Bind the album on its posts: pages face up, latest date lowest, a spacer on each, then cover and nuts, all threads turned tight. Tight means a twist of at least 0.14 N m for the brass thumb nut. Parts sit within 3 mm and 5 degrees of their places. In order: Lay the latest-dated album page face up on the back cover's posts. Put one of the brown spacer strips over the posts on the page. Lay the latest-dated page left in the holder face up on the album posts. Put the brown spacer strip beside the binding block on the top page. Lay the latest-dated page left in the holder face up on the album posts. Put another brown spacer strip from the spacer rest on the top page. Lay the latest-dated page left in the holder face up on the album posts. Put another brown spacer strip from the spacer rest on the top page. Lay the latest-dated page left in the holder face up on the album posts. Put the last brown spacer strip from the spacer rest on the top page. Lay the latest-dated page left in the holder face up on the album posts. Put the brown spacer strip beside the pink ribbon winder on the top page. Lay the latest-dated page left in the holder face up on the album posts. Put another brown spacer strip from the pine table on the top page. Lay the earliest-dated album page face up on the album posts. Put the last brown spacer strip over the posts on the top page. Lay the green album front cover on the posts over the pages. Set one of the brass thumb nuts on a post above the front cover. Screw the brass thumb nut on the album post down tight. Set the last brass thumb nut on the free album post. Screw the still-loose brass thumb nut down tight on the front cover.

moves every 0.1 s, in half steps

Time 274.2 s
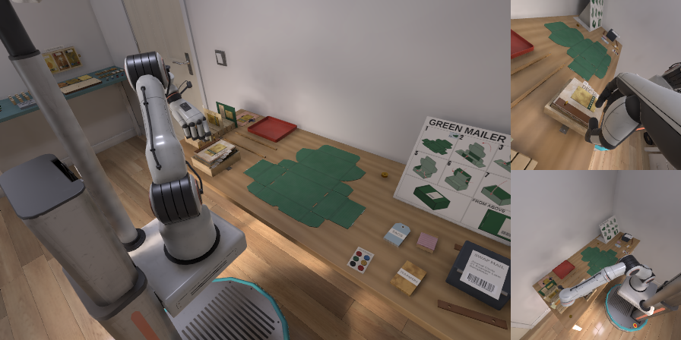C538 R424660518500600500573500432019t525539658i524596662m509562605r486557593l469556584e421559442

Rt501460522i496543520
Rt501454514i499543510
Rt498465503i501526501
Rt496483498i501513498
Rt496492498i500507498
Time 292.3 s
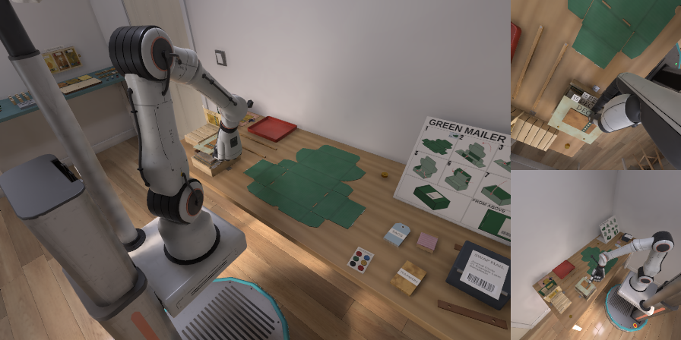C538 R447661502439546565530589465000t522560675i523577678m509564589r485561579l469559572e441536394

R504500500
R502500500
R502500500
R502500498
hold
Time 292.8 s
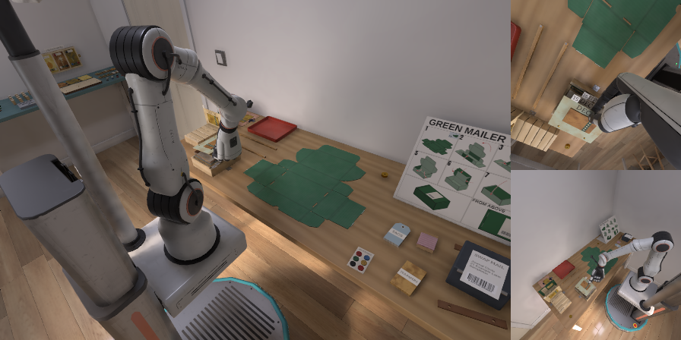C538 R447662502439546565530589465000t522560675i523577678m509564589r485561579l469559572e441536395

R503500496
R505500493
hold
hold
hold
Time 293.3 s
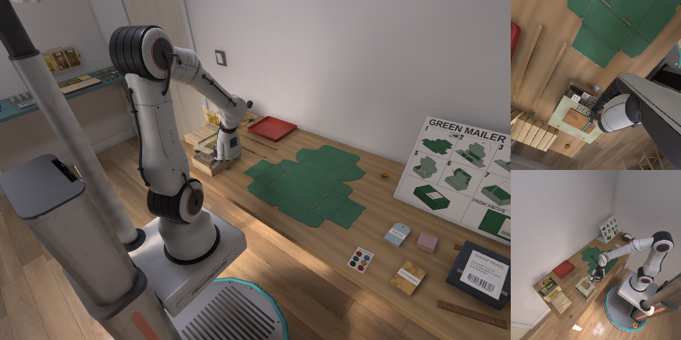C538 R447662502439546565530589465000t522560675i523577678m509564589r485561579l469559572e441536395

R502492498495500493500
R500486500492500487500
R500488498
R502498496500500496500
R503500494
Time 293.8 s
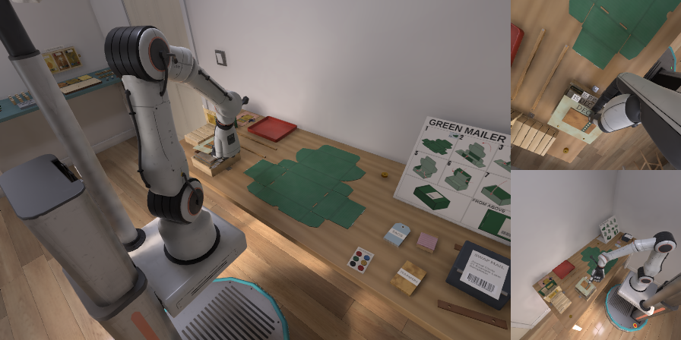C538 R447660502442551563535586463000t522560675i523577678m509564589r485561579l469559572e440535393

R505500493
R505500491
R507500491
hold
R507500493
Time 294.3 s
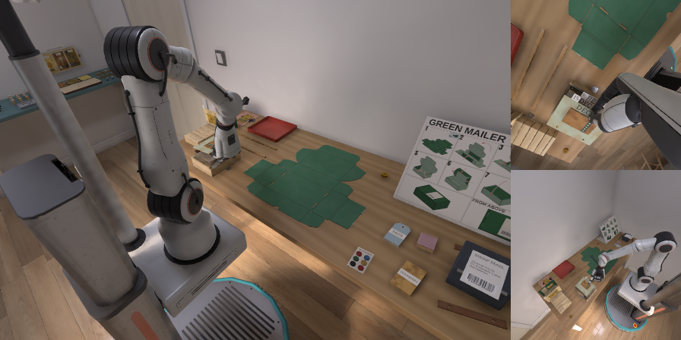C538 R447660502442551564535586463000t522560675i524577678m509564589r485561579l469559572e440535392

R509502493
hold
R508500497
R508500497
R508500499
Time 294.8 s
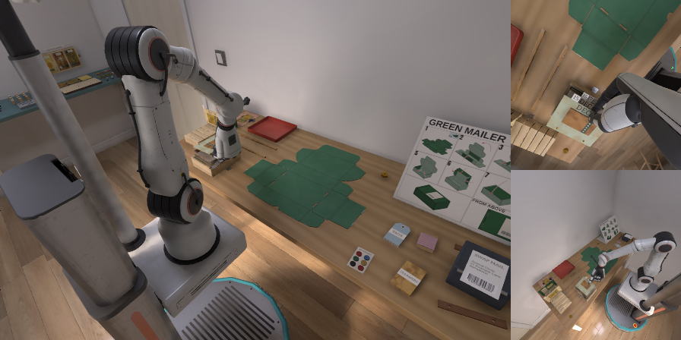C538 R447661502442551563535586463000t522560675i523577678m509564589r485561579l469559572e440535393

R508500499t505525490i506468485
R506502499
hold
R504500502
R502500502
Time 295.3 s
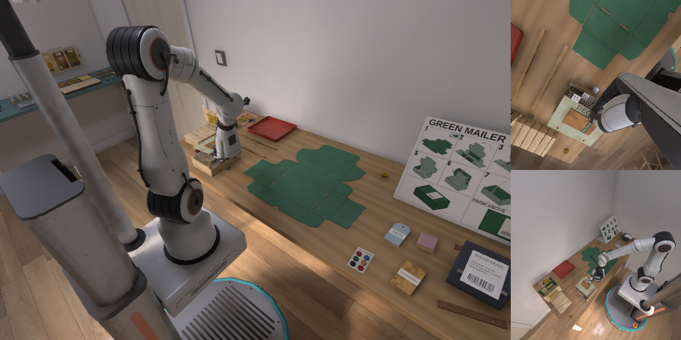C538 R447661502442551563535586463000t521560676i523577678m509564589r485561579l469559572e440536394

R502500500
R502500500
R502500498
hold
R503500494
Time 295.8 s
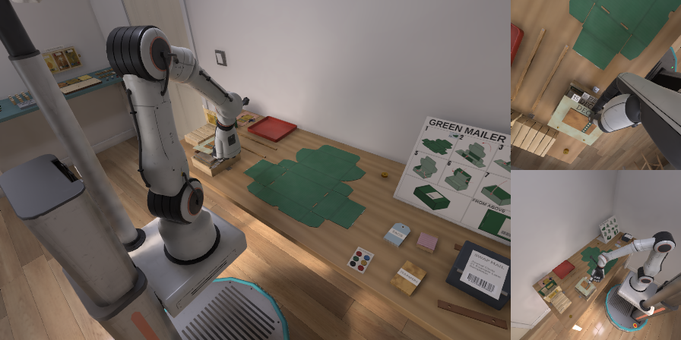C538 R447661502442551563535586463000t522560676i523576678m509564589r485561579l469559572e440536394

R507500493
R507500493
hold
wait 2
R504498498500500496500
R500496498501500494500
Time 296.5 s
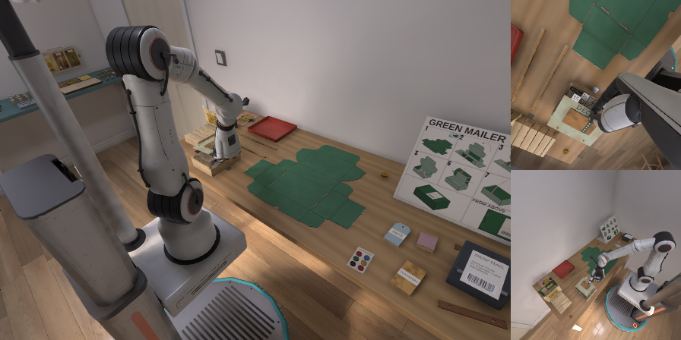C538 R447661502442551563535586463000t522559676i523576678m509564589r485561579l469559572e440536393

R500496498499500494500
R502500496497500494500
R502502498495500495500
R502504498
R502502498498500496500
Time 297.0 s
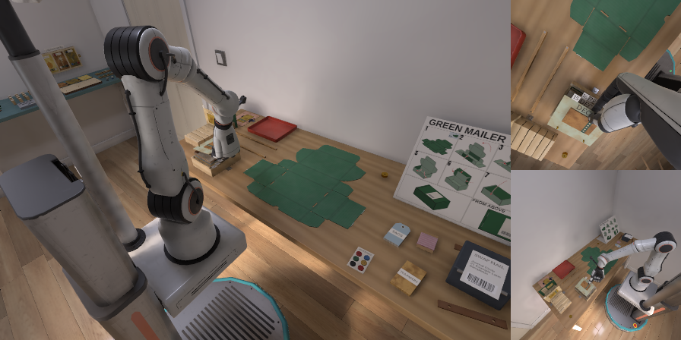C538 R447662502444554563539584462000t522560676i523576678m509564589r485561579l469559572e440535393

hold
hold
hold
R502500498495500495500
R500498500491500491500
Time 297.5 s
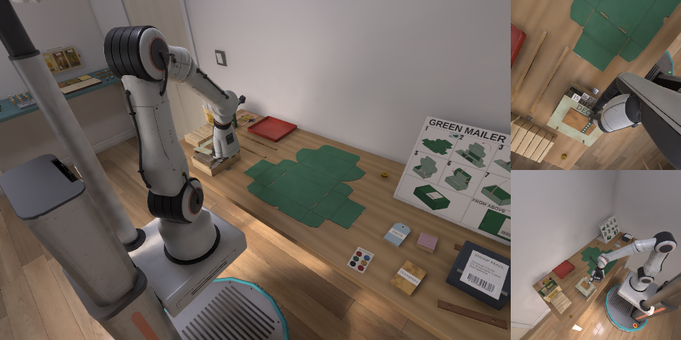C538 R447662502445556562540583461000t522559676i523577678m509564589r485561579l469559572e440535393

R498496500491500489500
R498496500490500487500
hold
Rt503519493i505475489
Rt501507498i501491497
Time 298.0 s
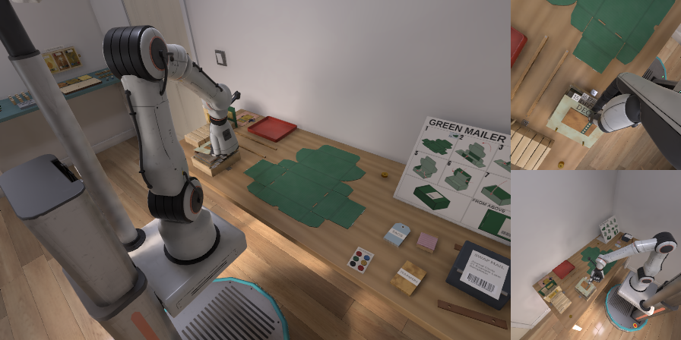C538 R446662503449563558546577456000t523560676i525577678m509564589r485561579l469559572e439536393

Rt499499500i499500500l500500501
Rt498499500i496501500l500500501
Rt500498500i499501500l501500500
Rt501498500i499501499l501500500
Rt500496500i498503499
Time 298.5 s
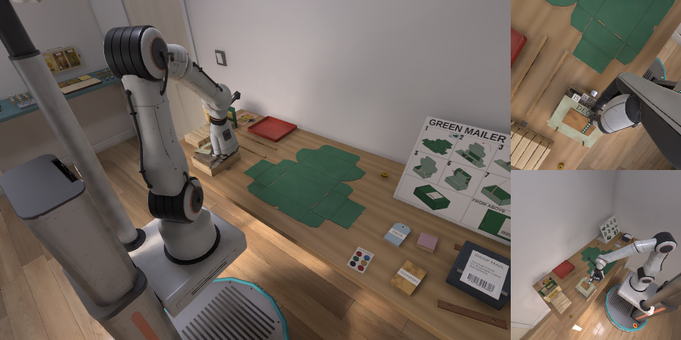C538 R446662503449564558546577456000t522556676i524580679m509564589r485561579l469559572e439536393

hold
hold
hold
R502498498t500501500r501500500l499500500
R507498493
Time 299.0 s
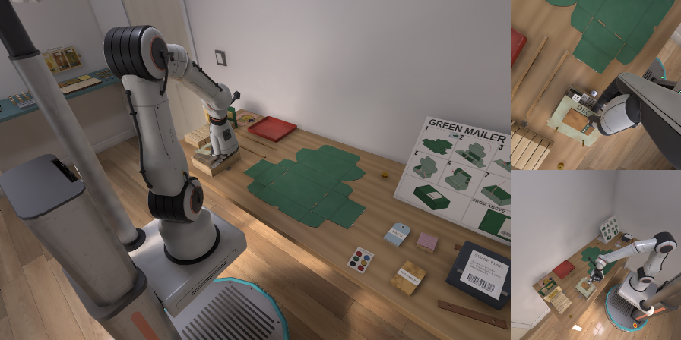C538 R446662503449564558546577456000t522553676i522582678m509564589r485561579l468559572e439536393

R514496484
R523488475
R533476470r499500500l501500500
R532456468t500498500m500497504r499500504l501500502
R529440470t500497500m500499505r500498505l502496505
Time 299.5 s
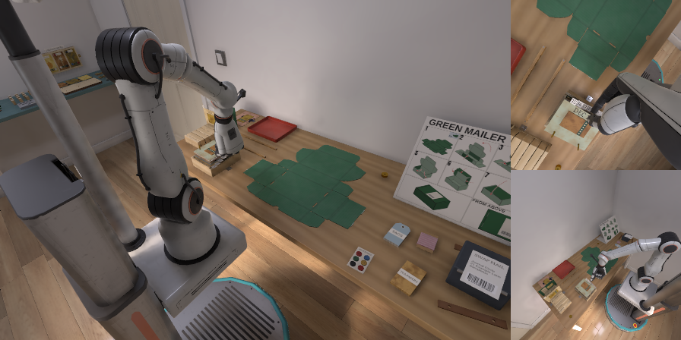C538 R453656496449564558546577456000t522554676i522582678m509563590r486561580l468559573e438535386

R521440477i501500500m499499510r500497510l502497509
R514452486m499501507l501499505
R507472495t500499500m499500504r500500505l500500503
Rm500500503r500500503l500500502
Rm500500503r500500503
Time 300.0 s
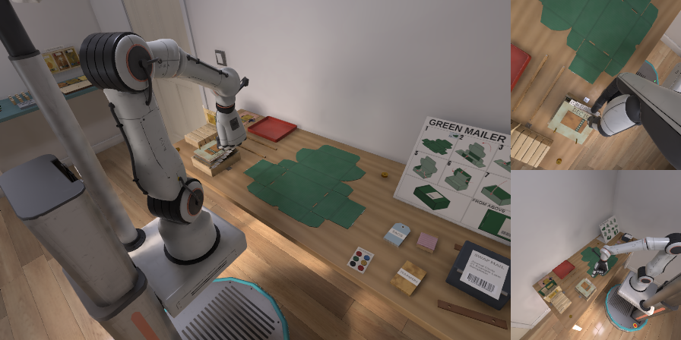C538 R456646493449564558546577456000t521551676i523583678m508562600r486558591l469556581e435535379

Ri499500500m500500503l501500502
Rm500500503r500500502l501500502
Rt500493502i498510502
Rt499473504i497531504m500500502
Rt500453503i498547502m500499502
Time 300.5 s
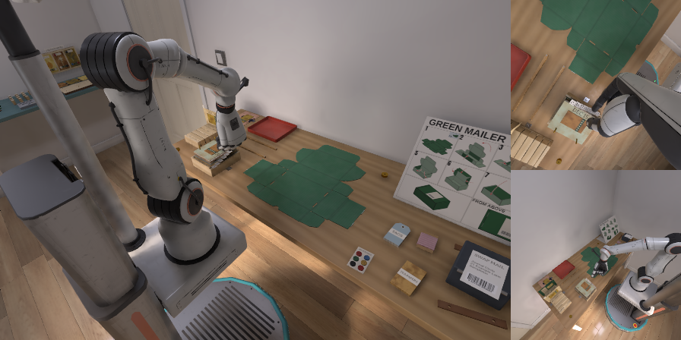C538 R456646493449564558546577456016t521542678i521595681m509563604r486558594l470556583e435535379

Rt501448499i499549497m500499501r500499500l500500501
Rt501462496i501536494
Rt500478495l501499501
hold
hold
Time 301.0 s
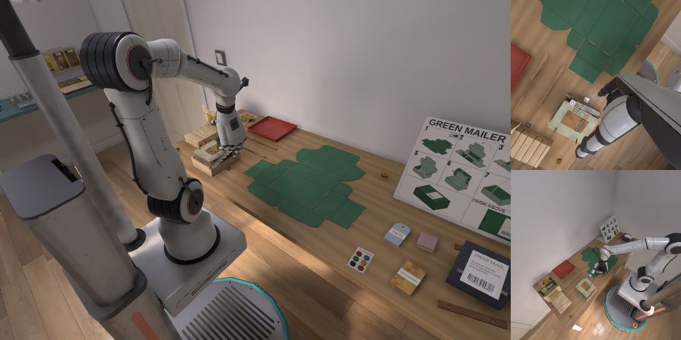C538 R456646493449564558546577456097t521486676i521647677m509562605r486557594l470555585e435535379

hold
hold
hold
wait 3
R513500488500498498500t500509501i500496501
R530504478498496498500t500515501i500491501
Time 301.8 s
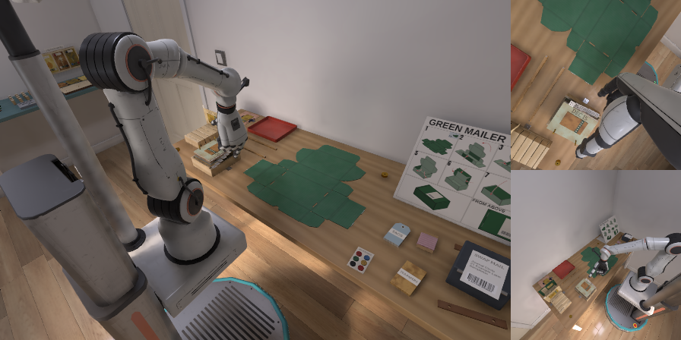C538 R458646492449564557547576456091t521490676i521643678m509562605r486557594l470555585e435535379

R554508463498492496500t500516501i500488501
R573510451497488492500t500514500i500490499
R584510441497486490500t500514500i500490499
R587512439497484490500t500515500i500489500
R587514439495484491500t500514500i500487500
